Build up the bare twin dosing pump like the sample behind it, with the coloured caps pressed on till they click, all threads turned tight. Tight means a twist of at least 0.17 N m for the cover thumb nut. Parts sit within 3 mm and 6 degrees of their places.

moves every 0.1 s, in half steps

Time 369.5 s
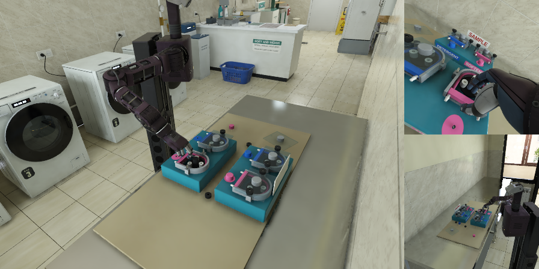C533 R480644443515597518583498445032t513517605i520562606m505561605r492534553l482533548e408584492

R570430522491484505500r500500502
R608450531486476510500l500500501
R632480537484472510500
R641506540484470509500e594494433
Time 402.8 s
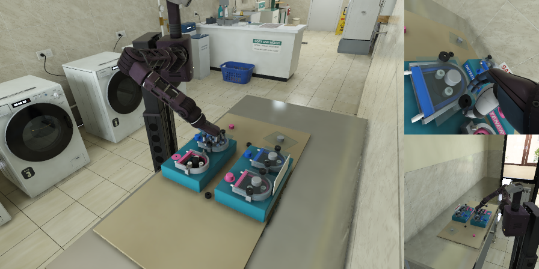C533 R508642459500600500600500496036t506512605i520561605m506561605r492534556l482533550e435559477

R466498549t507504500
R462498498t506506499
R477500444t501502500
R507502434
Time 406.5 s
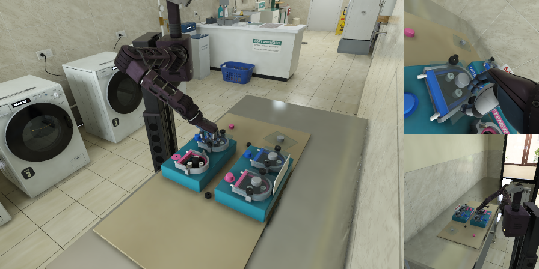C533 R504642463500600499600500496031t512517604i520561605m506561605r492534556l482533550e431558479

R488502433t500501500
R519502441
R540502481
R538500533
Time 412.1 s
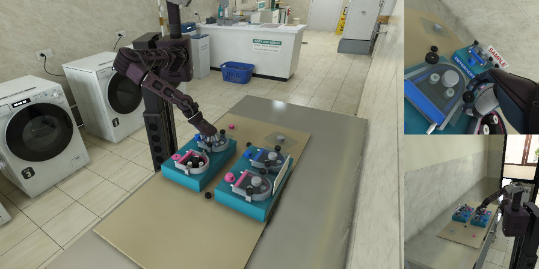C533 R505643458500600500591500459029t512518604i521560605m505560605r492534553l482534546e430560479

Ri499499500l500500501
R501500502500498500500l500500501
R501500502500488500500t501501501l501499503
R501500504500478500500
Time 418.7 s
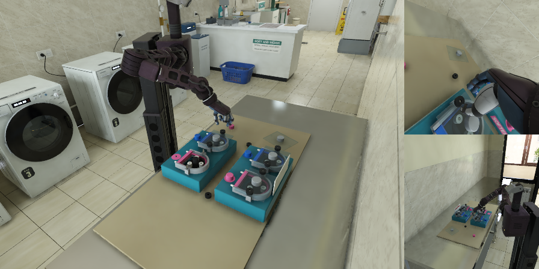C533 R520633482499600501598501478033t513517605i520562605m506562605r492534555l482533550e438560476

R505500505 B500500498
R508500508500498500500 B500500495
R513500511500496500500 B500500492
R518500514498496501500 B500500489
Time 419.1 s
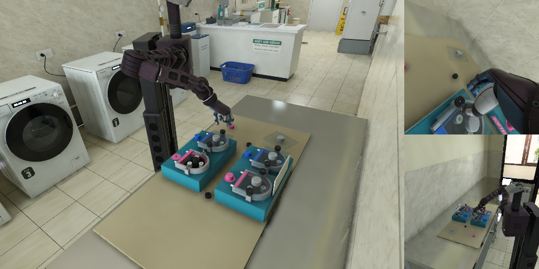C533 R520633482500600501598501478033t513517605i520562605m506562605r492534555l482533550e437561475

R521498515498494501500 B500500487
R526498518500492500500 B500500484
R529500521500492500500 B500500482
R532500525500492500500 B500500480
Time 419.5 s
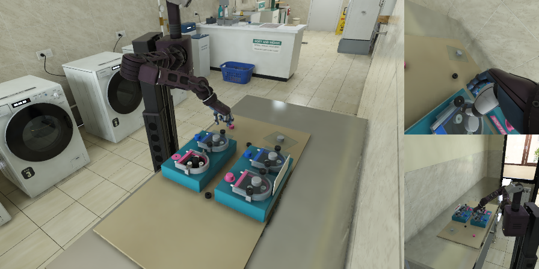C533 R520633482499600500598501479033t513517605i520562605m506562605r492534555l482533550e436564474

R533500524500492500500 B500500480
R536500526500490500500 B500500478
R538500527499490498500 B500500477
R536500526499490498500 B500500477
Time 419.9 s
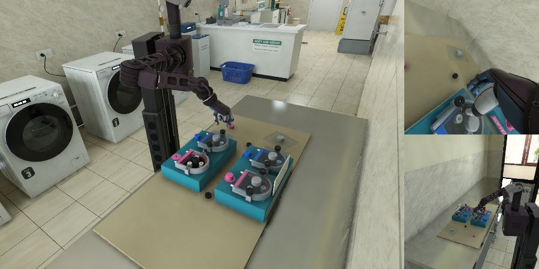C533 R520633482499600500598501478033t513517605i520562605m506562605r492534555l482533550e435570472

R536498526500490500500 B500500478
R536498526500490500500 B500500479
R536500526500492500500 B500500479
R533500524500492500500 B500500480
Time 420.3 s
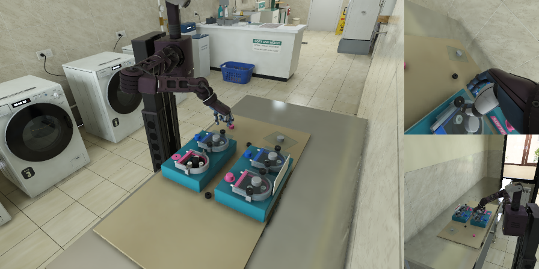C533 R520633482500600500598500478033t513517605i520562605m506562605r492534555l482533550e433576470

R529500521500492500500 B500500481
R526500520500492500500 B500500484
R521498517500494500500 B500500487
R518498514500496500500 B500500489
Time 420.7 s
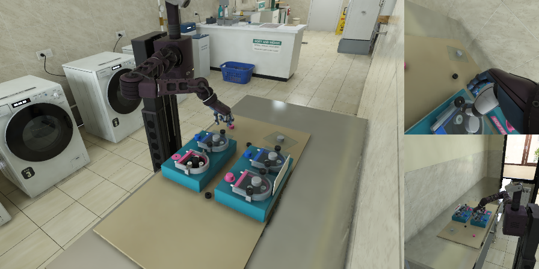C533 R520633482499600501598501479033t513517605i520562605m506562605r492534555l482533550e433581470

R513500511 B500500492
R508500508500498500500 B500500495
R505500505
hold
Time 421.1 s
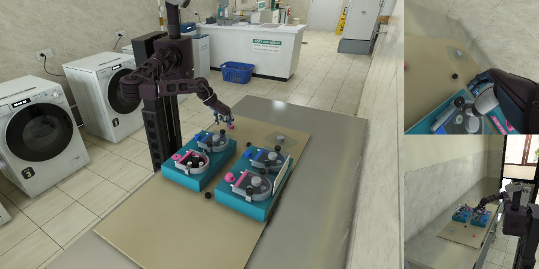C533 R520633482499600501598501478033t513517605i520562605m506562605r492534555l482533550e433583470

hold
hold
R498516501500488500500
R499534502499476498500t500502500i500499500
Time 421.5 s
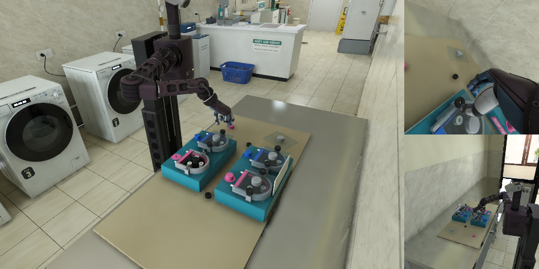C533 R520634482499600501598501481033t513517605i520562605m506562605r492534555l482533550e433583470

R499548511499474498500t500501500m500499500
R497548521498478499500
R489532528
R480512520500496500500
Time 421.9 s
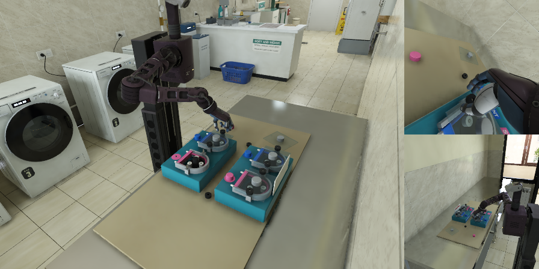C533 R520642485500600500600500496031t513518605i520561605m506561605r492534555l482533550e433584470

R482500478
R493498438
R521500440
R541500476m499495500
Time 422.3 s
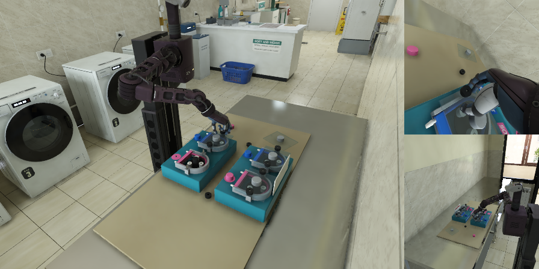C533 R519643478500600500600500496032t513518605i521562606m506562605r492534555l482533550e431583470

R537500531i499498500m499499500
R515498564
R481496561
R459496534t508506500
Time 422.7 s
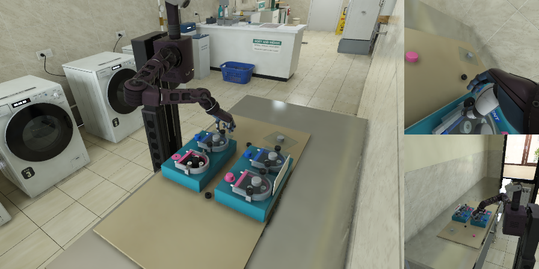C533 R523643484500600500600500496036t507512605i520561606m505561605r492534555l482533550e435586469

R464500474t503504500
R486500433t501501500
R519502441
R542500478m500497499
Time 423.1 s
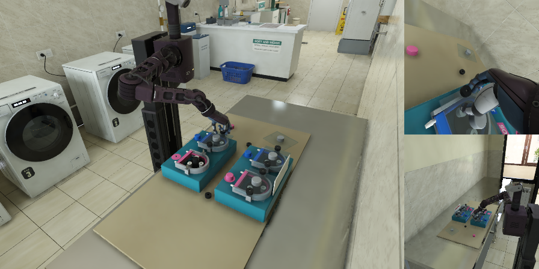C533 R519643478500600500600500496031t513518605i520562606m505562605r492534555l482533550e431583470

R537500531
R517498562
R493496543t502502500
R480496510t507507500
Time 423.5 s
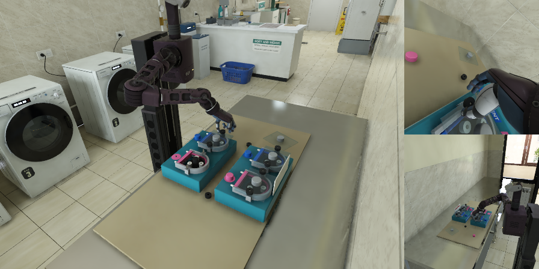C533 R522643484500600500600500496034t510514605i520561606m505561605r492534555l482533550e435587469

R483498490
R490502492t501501500
hold
hold
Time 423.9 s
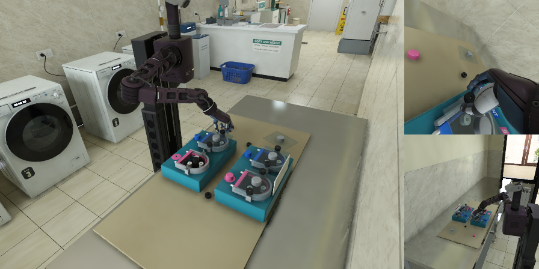C533 R520643482500600500600500496030t513518605i520561606m505561605r492534555l482533550e433584470

hold
hold
hold
R500500500501466502500t499501500i500499500m500499501
R501500496499432502500t499502500i500498500m500500501
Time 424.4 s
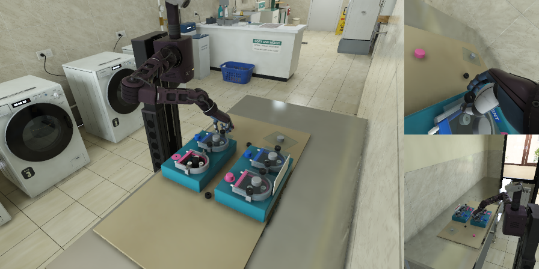C533 R520643482499600500599501510029t513519605i520560606m505560605r492534555l482533550e433584470

R503498495500412500500t500506500i500494500m500496500
R501498498499404498500t500506500i500494500m500494500
R503496503501420498500t500506500i500494500
R501498504501456498500t500503500i500498500m500495500
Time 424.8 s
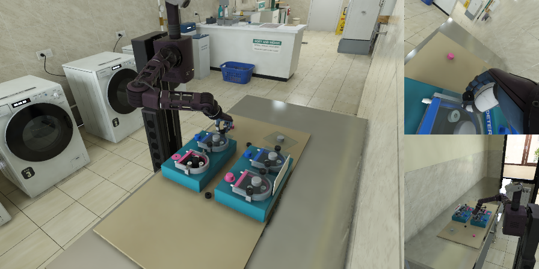C533 R520643482500600500578500562020t514522605i520554606m505555606r492534555l482533550e438588469

R501498504500486500500t499500499m500494499
Rm500496499
R501500502498516501500t500514496i499492498m500495498r500500499l500500499
R500500500498548501500t501524492i498488496m500492496r500500497l500500498
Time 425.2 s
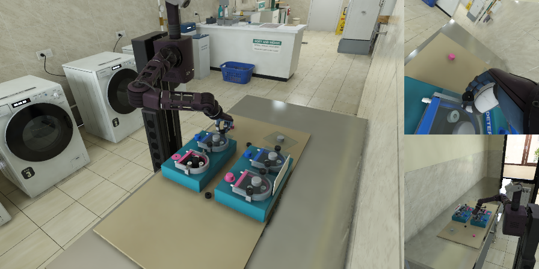C533 R520643482500600500582500558018t514523605i520553606m505553606r492534555l482533549e438589469

R498500501498570501500t501522493
R499498502500578500500t502523492m499490495l501500498
R501500502500580500500t504525491i498488496m499487494r500500498l501501498
R502500499500580500500t506527489i498487495m499485493r500500498
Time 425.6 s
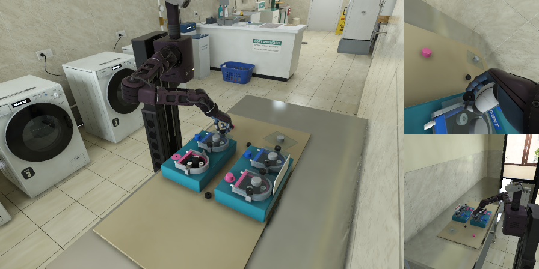C533 R520643482499600500600501508016t511525604i520552605m505554605r492534552l483533547e433585470

R500498500499580498500t507528489i498486495r500500498l500500498
R501498502499582498500t507529488m499484493r500500498l500500498
R502498499499566498500t503515496i499493498m499492497r500500499l500500499
R502498499499536498500t499500500i499500500m500499500r500500501l500500501
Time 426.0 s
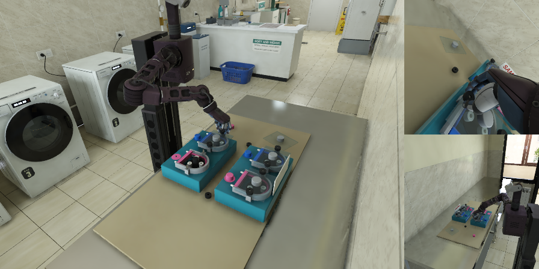C533 R520643482500600500592500461017t511524605i521552605m505555605r492533550l482534545e435587469

Rt500498500i499503500m500502500
Rt501496500i500505500m500504500
Rt502496499i500506499m500505499r500500501l500500501
Ri500506500m500503500r500500502l500500501
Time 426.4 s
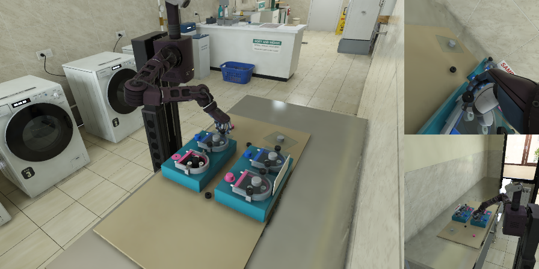C533 R520643481500600500591500459026t511520604i520558605m505559605r492533552l482533547e435588469

Rt501498500i500503500l500500501
Rt501500500r500500502l500500501
Ri500499500r500500502l500500501
Rl500500501
R501500504501478502500l500500501
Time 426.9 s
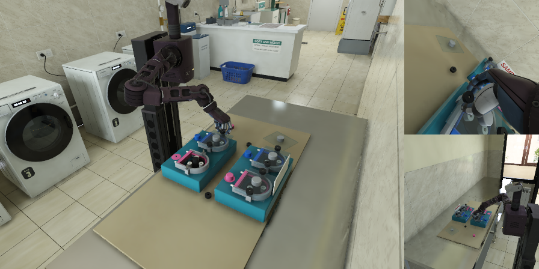C533 R520643481500600500591500459028t512519604i520559605m505560606r492533554l482533548e435588469

R499500504501440502500r500500501l500499502
R499500502501414502500
R500498500499408498500
R502498499499408498500t500504500i500495500m500494500
